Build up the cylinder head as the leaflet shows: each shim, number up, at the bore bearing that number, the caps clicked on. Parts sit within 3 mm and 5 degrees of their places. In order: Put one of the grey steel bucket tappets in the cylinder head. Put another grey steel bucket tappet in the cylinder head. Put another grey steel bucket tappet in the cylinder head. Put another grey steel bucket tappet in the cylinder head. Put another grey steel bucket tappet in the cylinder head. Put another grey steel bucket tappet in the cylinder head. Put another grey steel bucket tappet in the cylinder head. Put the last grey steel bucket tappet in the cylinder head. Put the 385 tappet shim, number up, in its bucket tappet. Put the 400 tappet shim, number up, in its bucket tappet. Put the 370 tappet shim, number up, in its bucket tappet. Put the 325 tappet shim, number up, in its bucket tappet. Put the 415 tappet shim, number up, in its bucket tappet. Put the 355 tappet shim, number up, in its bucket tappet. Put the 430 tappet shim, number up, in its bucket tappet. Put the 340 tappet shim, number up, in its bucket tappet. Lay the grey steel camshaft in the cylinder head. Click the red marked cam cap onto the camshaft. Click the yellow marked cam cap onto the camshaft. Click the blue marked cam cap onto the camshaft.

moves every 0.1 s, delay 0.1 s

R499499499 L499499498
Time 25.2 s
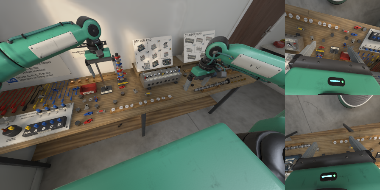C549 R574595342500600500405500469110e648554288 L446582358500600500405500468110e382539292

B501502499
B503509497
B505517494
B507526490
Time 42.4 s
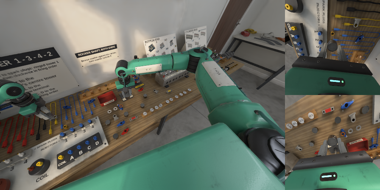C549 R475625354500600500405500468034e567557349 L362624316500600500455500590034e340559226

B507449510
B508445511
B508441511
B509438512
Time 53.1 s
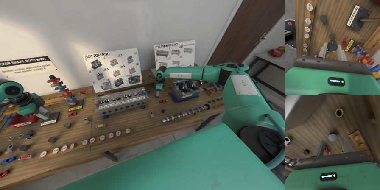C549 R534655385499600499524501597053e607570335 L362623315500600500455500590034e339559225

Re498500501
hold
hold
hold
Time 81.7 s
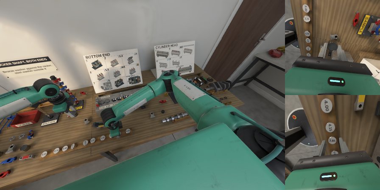C549 R459660302500600500472500596045e539584344 L395629324500600500471500596034e345562247

L542490529
L542492530
L542494529e527498542
Re499498500 L542497529
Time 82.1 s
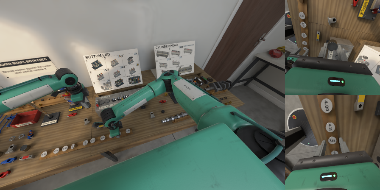C549 R459660302500600500472500596045e539584344 L413625337500600500470500596034e355562266

L542499530
L542501529
L541503528
L538503526
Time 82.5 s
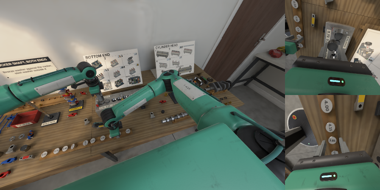C549 R459660302500600500472500596045e539584344 L432625350500600500471500596034e369562283

L528502519
L517501512
L508500505
hold
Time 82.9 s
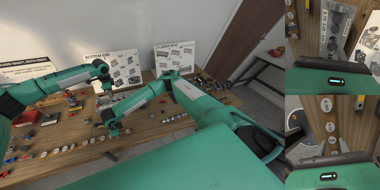C549 R459660302500600500472500596045e538584344 L444627359500600500471500596034e380564292

hold
hold
hold
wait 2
L500499498
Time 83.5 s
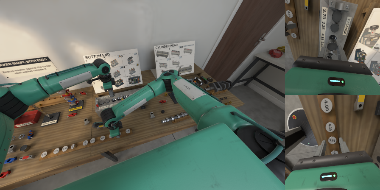C549 R459660302500600500472500596045e539584344 L445627359501600500471500596034e381564292

hold
hold
hold
L501507499
L501516500
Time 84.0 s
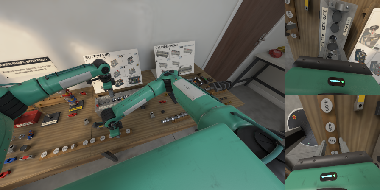C549 R459660302500600500472500596045e539584344 L445627359501600500471500596034e381564292

L501524500e504512501
L501528500e504512501
L500523499
L500515499
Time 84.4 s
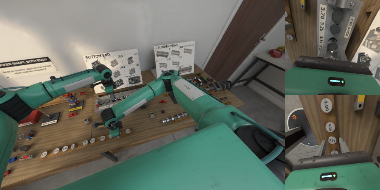C549 R459660302500600500472500596045e539584344 L445637359501600500471500596034e382569292

L501510499
L501510499
L501505499
L501501499
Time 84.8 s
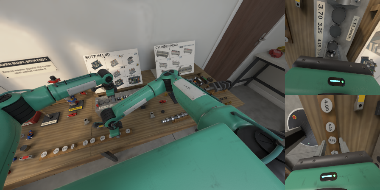C549 R459660302500600500472500596045e539584344 L445643359500600500471500596034e383572292

hold
hold
L500498499500500500511
hold
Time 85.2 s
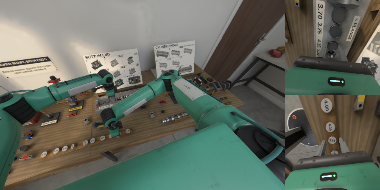C549 R459660302500600500472500596045e539584344 L445644359500600500471500596037e383572292

hold
L501499499
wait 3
L501491499
L500481499
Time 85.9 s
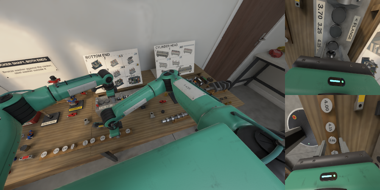C549 R459660302500600500472500596045e539584344 L445643359501600500471500596045e383572292

L498467498
L494459494
L479467485e479482486
L464484476e469489476
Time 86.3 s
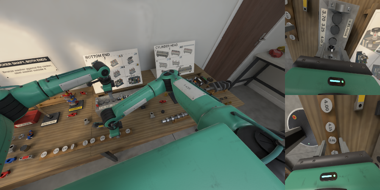C549 R459660302500600500472500596045e539584344 L442629358501600501471500596045e380566291

L456496471e465497469
L455502471500500500503e466500466
L455505471
L457507471
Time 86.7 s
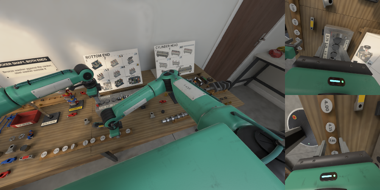C549 R459660302500600500472500596045e539584344 L423628346501600501471499596048e365563278

L457509472
L457509472
L457509472e480500464
L457509472e481497462
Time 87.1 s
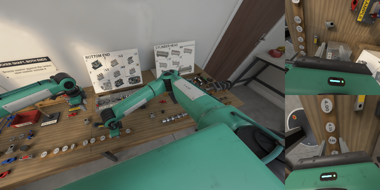C549 R459660302500600500472500596045e539584344 L403632334501600501471499596048e352565261

L457510472
L457510472
L457510471
L457509471499500500503
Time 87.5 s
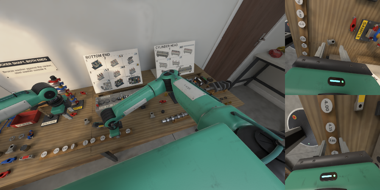C549 R459660302500600500472500596045e539584344 L383637322501600501471499596048e344564242

L457509472
L457509472
L457509472e495495466
L457509472
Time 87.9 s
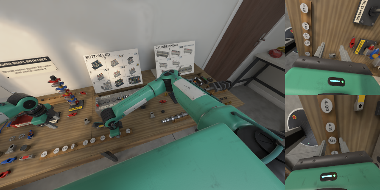C549 R459660303500600500472500596045e539584344 L364641310501600500471500596051e339565225

L457509472
L457510472
L457509472
L457509472501500501503
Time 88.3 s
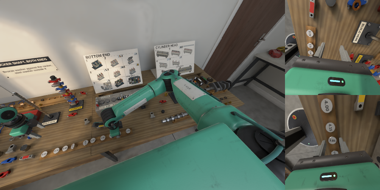C549 R459660303500600500472500596045e539584344 L344646298501600500471500596051e338563211

L457509472
L458510473
L462517475
L469523480
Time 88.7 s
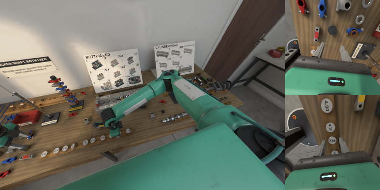C549 R459660303500600500472500596045e539584345 L324651286500600501471499596054e339563201

L482523488
L495518496e499502509
L501509499
hold
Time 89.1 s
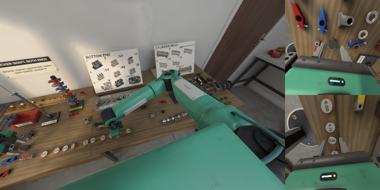C549 R459660303500600500472500596045e540584345 L318661282500600500471500596054e339564201

hold
hold
L501499500
hold
hold
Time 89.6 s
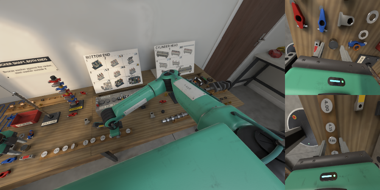C549 R459660303500600500472500596045e540584345 L317661282500600500471500596054e339564202

L502498501
hold
hold
hold
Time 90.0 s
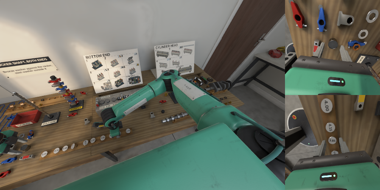C549 R459660303500600500472500596045e540584344 L318661282500600500471500596054e339564202

L501502499
L500505499
L499507500
L500506500
L501503499
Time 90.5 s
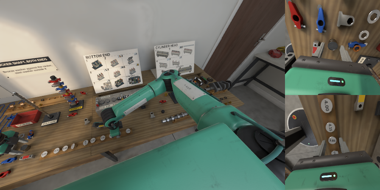C549 R459660303500600500472500596045e540584345 L317663283500600501471499596054e339565203

L501500499
hold
L501498500500500500497
hold
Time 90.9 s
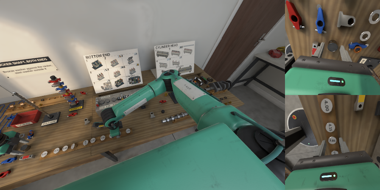C549 R459660303500600500472500596045e540584345 L317664282500600500471500596054e339565203

hold
L501499499500500500471
hold
hold
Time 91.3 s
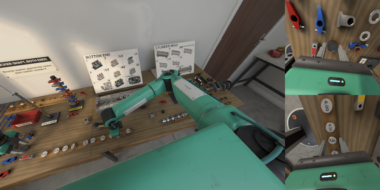C549 R459660303500600500472500596045e540584344 L317664283500600500471500596034e339565203

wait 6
L501499498
hold
hold
hold
L501490499
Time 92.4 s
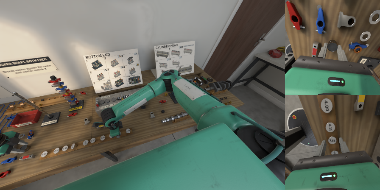C549 R459660303500600500472500596045e539584345 L317664282500600500471500596034e339565203

L502480500
L506466502
L512457505
L526462514
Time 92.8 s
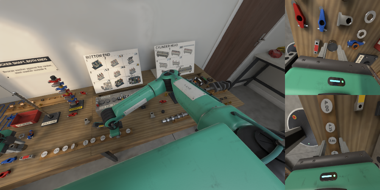C549 R459660303500600500472500596045e540584344 L318656282500600500471500596034e339563200

L539474522
L545482527
L545484527
L546484526e498499525
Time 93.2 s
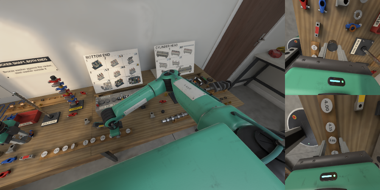C549 R459660303500600500472500596045e540584345 L332644291500600500471500596034e339562202

L546483525500500500500e499499529
L546483526e500501531
L546484526e501502534
L546484526e502500536
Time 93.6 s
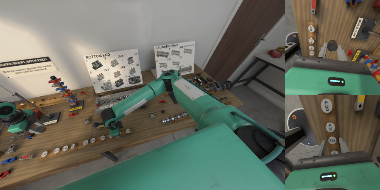C549 R459660303500600500472500596045e539584344 L352638303500600500471500596034e338562213

L545483526e503498536
L546483526
L546484525
L547486526
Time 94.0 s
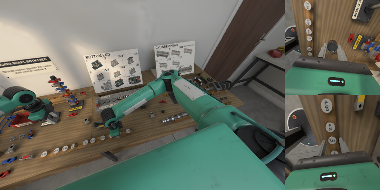C549 R459660303500600500472500596045e539584344 L372631314500600500471500596034e340561229

L547488527
L546489527e515500545
L546491526e518498546
L547493526e520499545
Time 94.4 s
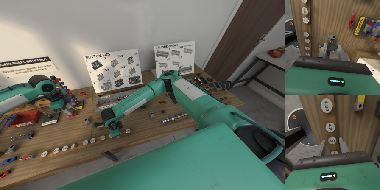C549 R459660302500600500472500596045e539584344 L392626326500600500471500596034e345562247

L548495527e523500545
L548495527
L547498527
L547500527
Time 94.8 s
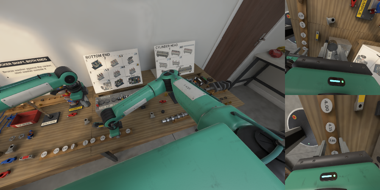C549 R459660302500600500472500596045e539584344 L413624338500600500471500596034e355561266

L547502526
L547502527e537502539
L547502527e538500536
L546502526
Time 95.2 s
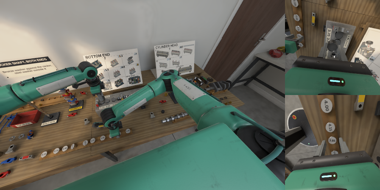C549 R459660302500600500472500596045e539584344 L434625350500600500471500596034e370563283

L543503524
L533502518
L521501511
L509499505
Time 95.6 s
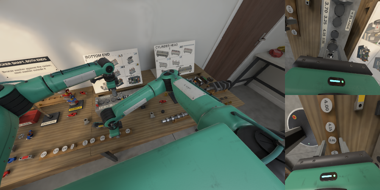C549 R459659302500600500472500596045e538584344 L451626360500600500471500596034e386564295

hold
hold
hold
hold
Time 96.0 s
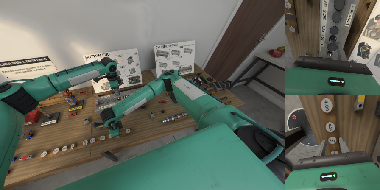C549 R459659302500600500472500596045e539584344 L454626362501600500471500596034e388564297

hold
L500507499
L500517499
L501525499
L502528499e505512501
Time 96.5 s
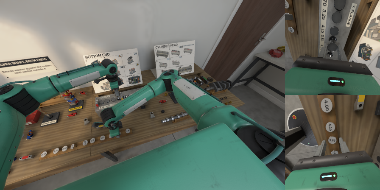C549 R459660302500600500472500596045e539584344 L454630362500600500471500596034e388566297

L501523500e505510501
L500516499
L500511499
L501509499
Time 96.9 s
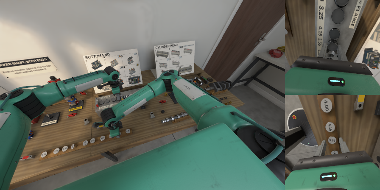C549 R459660302500600500472500596045e539584344 L454641362500600500471500596034e390571297

L501505499
hold
hold
hold
L501498499500500500511
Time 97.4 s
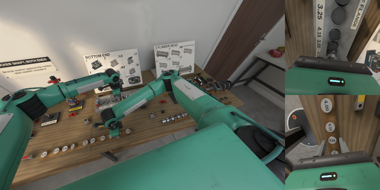C549 R459660302500600500472500596045e539584344 L454644362500600500471500596034e390573297

hold
hold
hold
L500500499
hold
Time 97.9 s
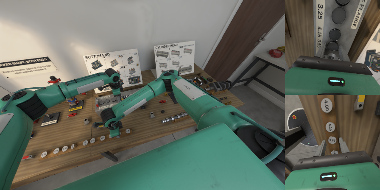C549 R459660302500600500472500596045e539584344 L454644362500600500471500596045e390573297

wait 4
L500499499
hold
hold
L500490499
L500480498
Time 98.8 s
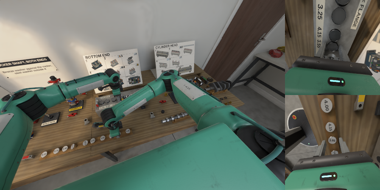C549 R459660302500600500472500596045e539584344 L454644362500600500471500596045e390573297

L498467497
L494459494
L480468484e479482489
L466483473e465490477
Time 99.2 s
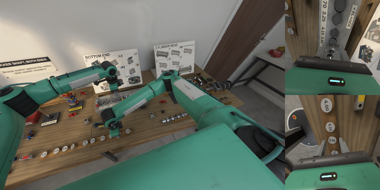C549 R459660302500600500472500596045e538584344 L451629360500600501471500596045e387567296

L458495467e460497470
L457500466e462498468
L458502467
L459503468499500500503
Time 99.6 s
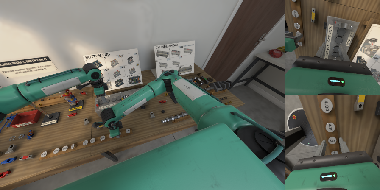C549 R459660302500600500472500596045e539584344 L433627347500600501471499596045e370563283

L458504468
L458506467
L459507467e473501458
L459507468e476498458
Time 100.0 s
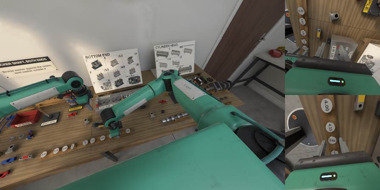C549 R459660302500600500472500596045e539584344 L414630333501600500471500596048e355564266

L459507468e479500457
L458507467e481500455
L459507468e484499456
L460507468e487500456
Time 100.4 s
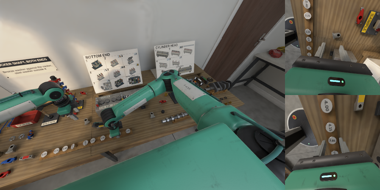C549 R459660302500600500472500596045e539584344 L395633319500600500471500596048e345564246

L459507468e489498455
L459507468
L459506468
L459507468500500500503
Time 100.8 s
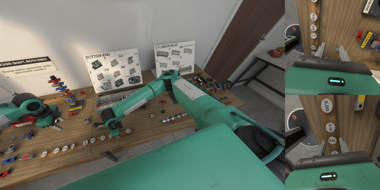C549 R459660303500600500472500596045e539584344 L376637305500600500471500596048e339563225

L459507468
L459507468
L459506468
L459507468
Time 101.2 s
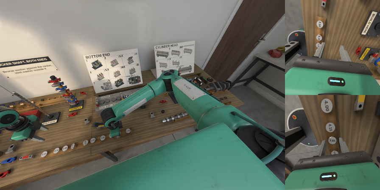C549 R459660303500600500472500596045e539584345 L357640292501600500471500596051e338562206

L459507468
L459507468
L459506468
L459506468
